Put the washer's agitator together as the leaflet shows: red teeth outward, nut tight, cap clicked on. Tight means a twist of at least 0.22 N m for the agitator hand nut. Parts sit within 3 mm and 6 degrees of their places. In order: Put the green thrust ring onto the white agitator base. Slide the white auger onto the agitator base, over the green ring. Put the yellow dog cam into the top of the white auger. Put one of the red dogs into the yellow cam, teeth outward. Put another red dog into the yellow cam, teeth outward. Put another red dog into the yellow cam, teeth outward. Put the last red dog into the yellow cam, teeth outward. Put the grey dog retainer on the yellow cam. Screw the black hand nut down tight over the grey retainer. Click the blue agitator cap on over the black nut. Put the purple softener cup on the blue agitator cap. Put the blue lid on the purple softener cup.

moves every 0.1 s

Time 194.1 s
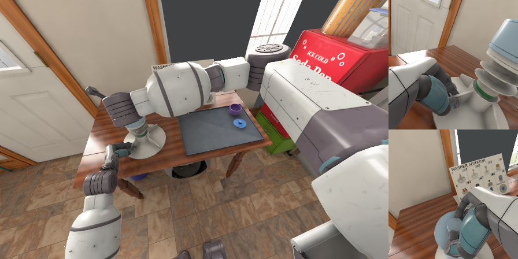C551 R425600360440577523538502592019t524531634i526585635m509556579e556548351 L416650342541559569586500449000t521455653i529434655m506434655e432652180 E483551

Rt502511496i502488495
hold
Rt501508497i501491497 Lt502482493i500508497m501510495
Rt500503499i500497499 Lt501494498i500503499m500503498
R501497499t500499500i500501500 Lt500501500i500499500m500499500
hold
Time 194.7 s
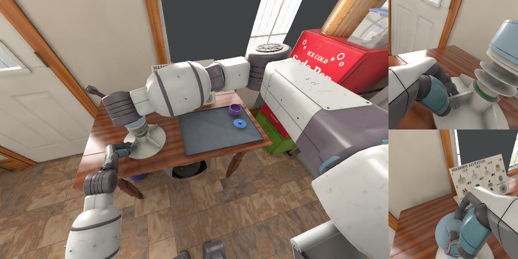C551 R425599360440576523538502592019t524531633i526585636m509556579e556548352 L416651342541559569586500449003t521457653i530433655m506433655e432652180 E483551

Rt500498500i500502500 Li500499500m500499500
Rt500498500 Lt500500499i500499500
Rt500497500i499504500m500499504 Lt500502500i500497500m500497500
Rt500495500i499505500m500500507 Lt500507500i500491500m500491500
Rm500500507 Lt500510500i500489499m500485499
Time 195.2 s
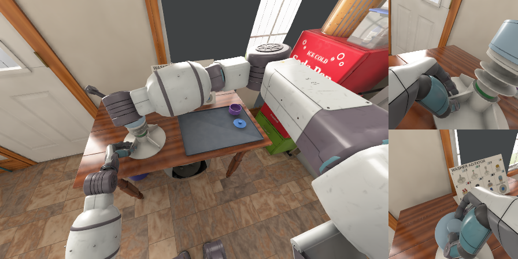C551 R425599360440576523538502592027t523526633i525590636m509555584e556548352 L416651342541559569586500449014t521461653i530427655m506427655e432652180 E483551

Rm500500507 Lt500511500i500488500m500487500
Rm500499506 Lt500510500i500489500m500489500
Rt501500500m500499505 Lt500508500i500491500m500493500
Lt500504500
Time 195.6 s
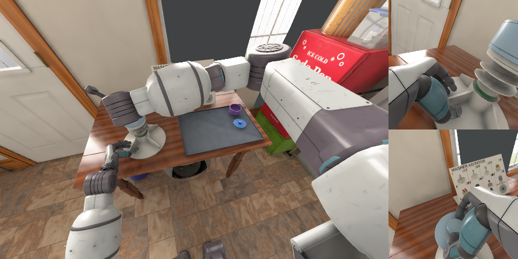C551 R425599360440576523538502592028t524524633i525591636m509554592e556548352 L416651342541559569586500449039t521473653i530414654m506413654e432652180 E483551

Rm500500502 Lt500501500i500497500m500498500
Lt500499500
hold
R500499500 L499499499
R500492500 L497495494
R500484500 L494491489
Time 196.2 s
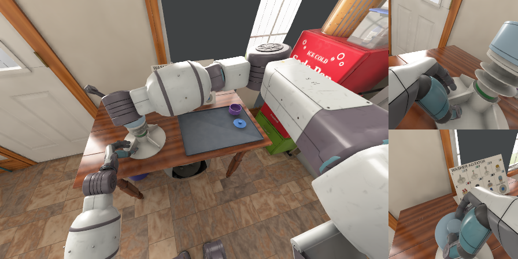C551 R425598360440576523538502592028t524525633i525591636m509554593e556547352 L416650341541559569586500449040t521472653i530412654m506412654e432652179 E483551

R500482500 L493490488
R499485500e500490501 L494491489
R500492500e499492501 L496495494
hold
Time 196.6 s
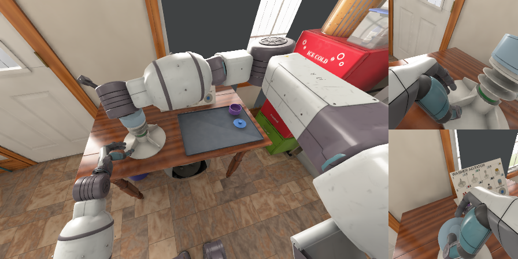C551 R425592360440576523538502592028t524525633i525591636m509554593e556543352 L413646336541559569586500449040t521472653i530412654m506412654e429650176 E483551

hold
hold
R510492498t500499500i500501500 L494492492500502500500
R521486498t499496506i499505505 L488481486500504500500
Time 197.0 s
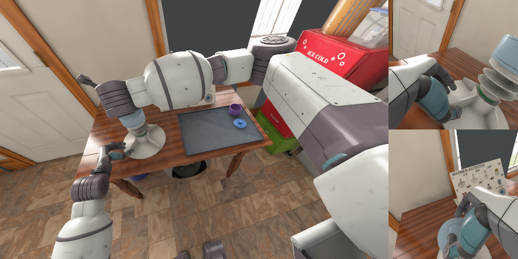C551 R427591359440577523538502592028t524524633i525591636m509554593e558543352 L412645335542559569585500448040t521472653i530412654m506412654e427649174 E483551

R536489503t497493512i497508511e537492498 L483466491499510502500e462488501
R548499509t497491515i497510515e549494495 L481456502497517503500e446484517
R554506514499500499500t498492513i498509513e556498492 L480450514497521503500
R553511517t501489508i500505507e558501489 L481449521497521503500
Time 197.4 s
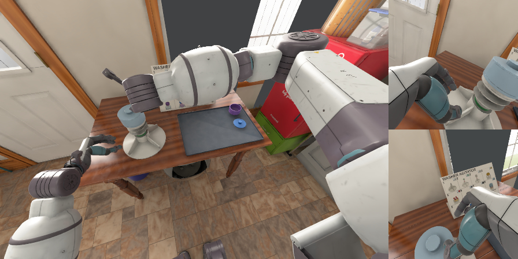C551 R442588362440576524539501592043t521516648i521602650m509554593e577541351 L406630334551562560575501434040t521472653i530412654m506412654e404642180 E483551

R551513517499500499500t501489504i500509503e557502486 L480450524497521504500
R551512516500501499500t501492501i500508501e555503483 L481449525497521504500e432455545
R552513515t500494500e553503481 L483452526497521503500e446457549
R551514516t499497500e552503478 L484457527497520503500e458462550
